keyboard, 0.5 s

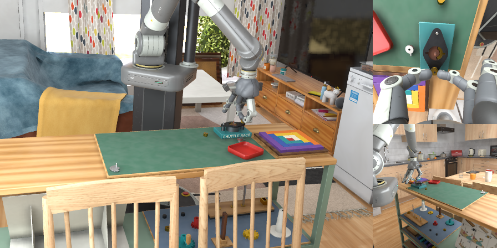R 261 585 1663, 0 100 0, -32 0 95, 10, tips 0 -18 158, 30 114 166, 0 15 160, -30 111 168. Base. Camera 1494, 2 35 94, 100 -6 0

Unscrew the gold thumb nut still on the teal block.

> d2 e56 z6 thumb 0 -4 0 index 0 5 -4 middle 0 4 0 ring 0 5 -4
